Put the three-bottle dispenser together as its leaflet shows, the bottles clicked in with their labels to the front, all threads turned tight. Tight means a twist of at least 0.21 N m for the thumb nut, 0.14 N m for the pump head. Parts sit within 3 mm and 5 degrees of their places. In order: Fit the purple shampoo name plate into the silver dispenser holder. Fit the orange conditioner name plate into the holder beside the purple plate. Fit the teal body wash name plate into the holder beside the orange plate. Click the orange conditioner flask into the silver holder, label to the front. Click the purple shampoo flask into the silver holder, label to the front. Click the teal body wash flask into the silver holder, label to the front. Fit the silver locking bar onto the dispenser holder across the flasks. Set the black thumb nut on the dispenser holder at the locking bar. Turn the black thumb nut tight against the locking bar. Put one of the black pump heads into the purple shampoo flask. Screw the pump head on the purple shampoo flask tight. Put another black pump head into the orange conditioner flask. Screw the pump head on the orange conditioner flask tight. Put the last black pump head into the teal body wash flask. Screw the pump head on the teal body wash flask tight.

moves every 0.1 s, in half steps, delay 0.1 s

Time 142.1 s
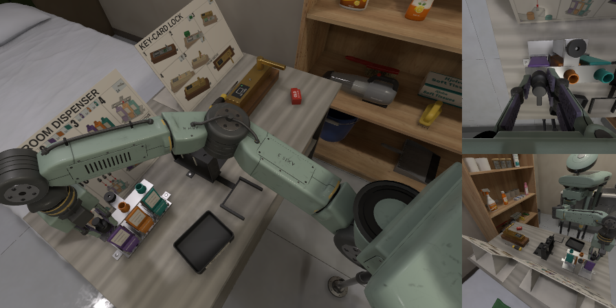C557 R408642297500600500559500581029e486606334

R502504501502606501500e506488502
R502504501502610501500
R502504501500608500500e506488502
R503504503500610500500
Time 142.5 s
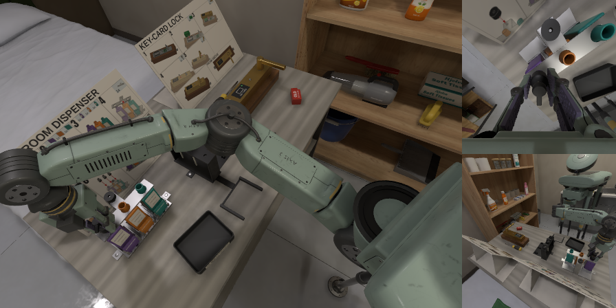C557 R408643297500600500597500523029e487603334

R503504503500610500500e507484501
R503504503500610500500
R504504501500610500500
R504504501501610498500e504488498
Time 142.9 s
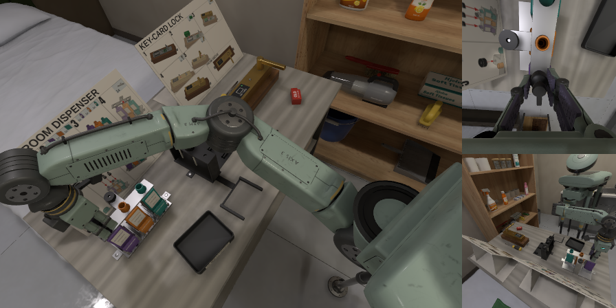C557 R408643297500600500583500444029e488600334

R504504501501610498500
R503504500501610498500e507482495
R503504500501610498500
R504504498500610500500e504482495
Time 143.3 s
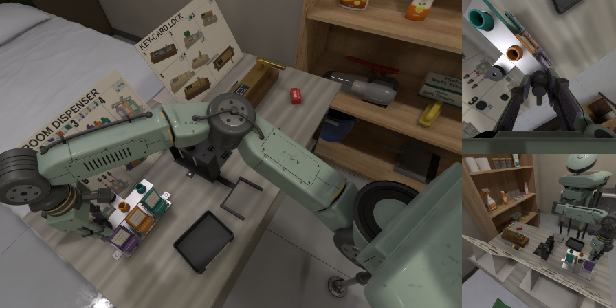C557 R408643297500600500516500401029e489597334

R504504498500608500500
R504504498500608497500e497506500
R503504497498610499500
R503504497500608500500
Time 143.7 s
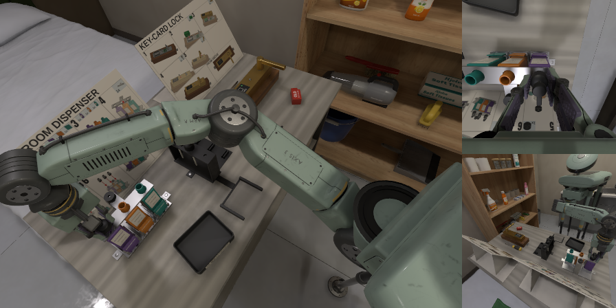C557 R408643297500600500438500422029e489596333

R501504498498612499500
R501504498498612499500
R501504498500610500500
R500504497500610500500e496508502
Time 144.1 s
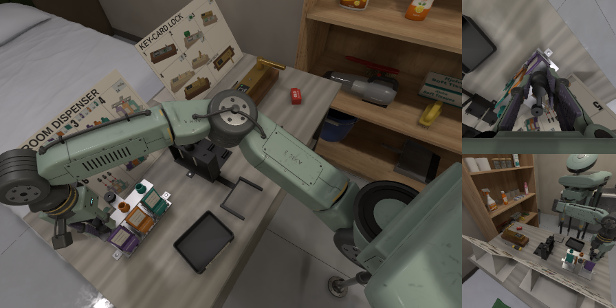C557 R408643297500600500400500492029e490595333

R500504497500610500500
R500504500500600500500
R500504500500562500500
R500502500500524500500
